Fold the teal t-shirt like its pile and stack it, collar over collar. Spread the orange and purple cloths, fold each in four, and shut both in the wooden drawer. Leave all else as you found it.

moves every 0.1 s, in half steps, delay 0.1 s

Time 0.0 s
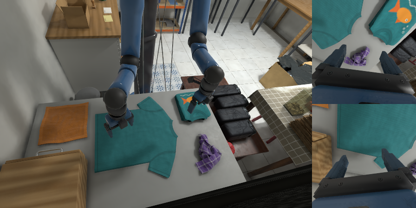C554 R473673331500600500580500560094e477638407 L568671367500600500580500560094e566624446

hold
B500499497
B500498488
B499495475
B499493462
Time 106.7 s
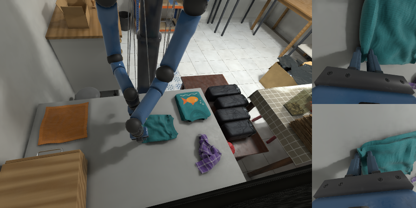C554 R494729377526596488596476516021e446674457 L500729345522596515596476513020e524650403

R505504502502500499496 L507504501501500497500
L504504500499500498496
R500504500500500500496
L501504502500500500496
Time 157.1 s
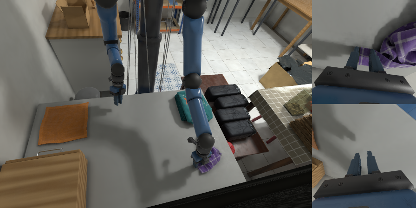C554 R456717398497593463561531573021e434669496 L581730309512597480591496540030e561653397

hold
L500504500501500502494
hold
L500504500500500500500
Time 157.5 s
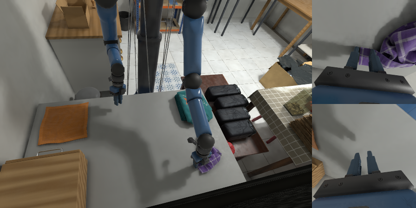C554 R456717398497593463561531573021e434669496 L581730309512597481591497540030e562653396

hold
hold
hold
L501504502500500500495
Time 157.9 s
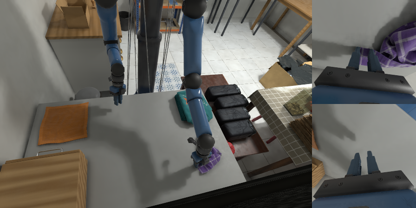C554 R456717398497593463561531573021e434669496 L581730309512597481591496540024e562653396

L504504503501500497500
L506504504501500497495
L506504504503500496500
L506504504503500496495
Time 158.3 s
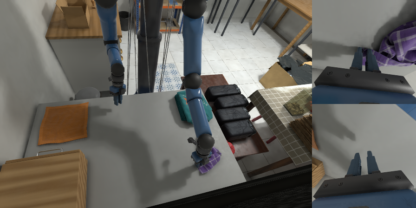C554 R456717398497593463561531573021e434669496 L581730309514597481591495540014e561653396

L506504504502500495500
L509504505502500495497
L510504507502498495500
L506504504501498497497
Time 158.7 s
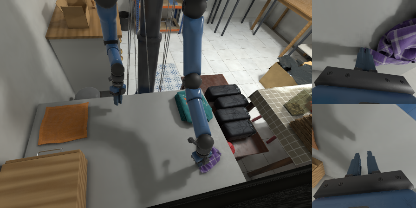C554 R456717398497593463561531573021e434669496 L583730310517597483591491540003e561652396

L504504503
hold
L501504502502500499504
hold
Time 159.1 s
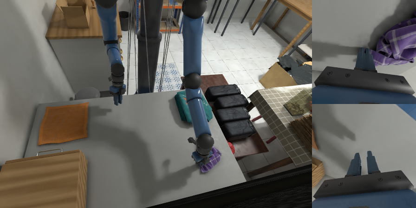C554 R456717398497593463561531573021e434669496 L583730310518597483591490541002e561653396

hold
hold
hold
hold
hold
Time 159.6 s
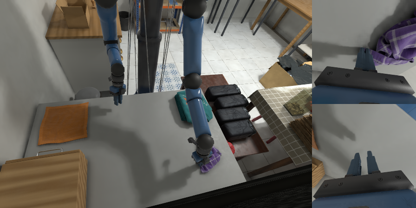C554 R456717398497593463561531573021e434669496 L583730310518597484591490541002e561652396

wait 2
L499476503491504500500
L497446504485506500500
L492432506482508500500
L488430508482508500500
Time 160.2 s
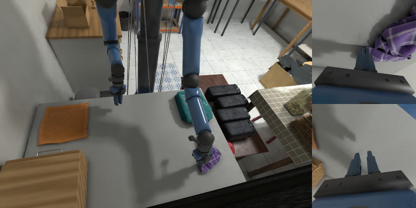C554 R456717398497593463561531573021e434669496 L583725310518596478592492539002e560658402

L485432509482508500500
L483432510480508500500
L481434511481506502500
L476432511482508500500
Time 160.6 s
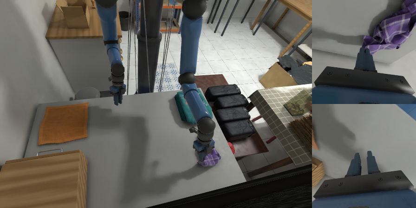C554 R456717398497593463561531573021e434669496 L580710313516591463594497535002e559665413

L471432514481512498500
L465432519481516498500
L454430524483516497500
L444428526483516497500
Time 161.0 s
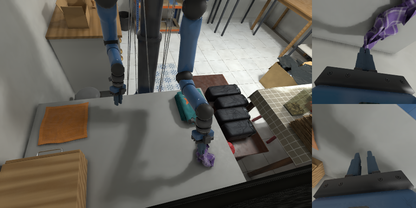C554 R456717398497593463561531573021e434669496 L574695316513585449596501526002e556669421

L438432527483518497500
L434434529483518497500
L432440529483518497500
L430448530483518497500
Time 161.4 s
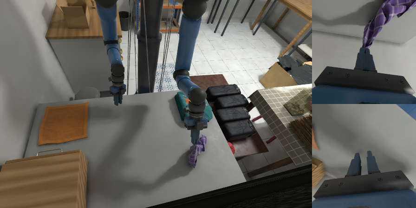C554 R456717398497593463561531573021e434669496 L560679322509577437599500514002e553672429

L432454529485516500500
L431456528487516501500
L430460526489516501500
L429462527489516501500
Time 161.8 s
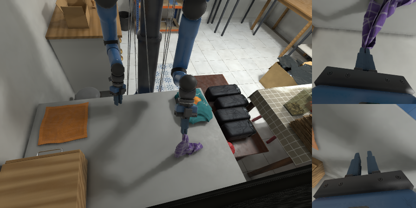C554 R456717398497593463561531573021e434669496 L545668328501569428600500501002e550674436

L427464528490518502500
L425466528488518503500
L422470527487516501500
L420474528489516501500
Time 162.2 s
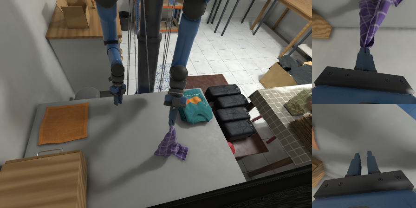C554 R456717398497593463561531573021e434669496 L528660334491563423599501489002e548674439

L419478529490518502500
L422482527490516502500
L450488517494510501500
hold
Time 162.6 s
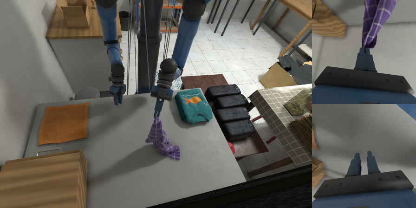C554 R456717398497593463561531573021e434669496 L511655341481557420597500477002e546675443

L500500500
hold
hold
hold
